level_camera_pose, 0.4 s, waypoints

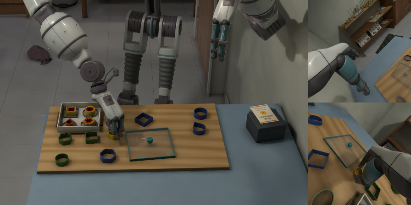R -142 1252 1553, 0 100 0, 52 0 -85, 18, tips 21 31 153, 23 84 155, 9 53 85. L 219 798 1440, 0 100 0, 27 0 96, 119, tips 21 13 152, 30 -130 154, 6 -130 154. Base. Camera 2077, 1 58 81, 100 -1 0
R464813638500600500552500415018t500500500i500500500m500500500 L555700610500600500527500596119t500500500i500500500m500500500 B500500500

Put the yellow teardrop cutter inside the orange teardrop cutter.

R464805638500600500550500414003t501505499i501495499m500501497
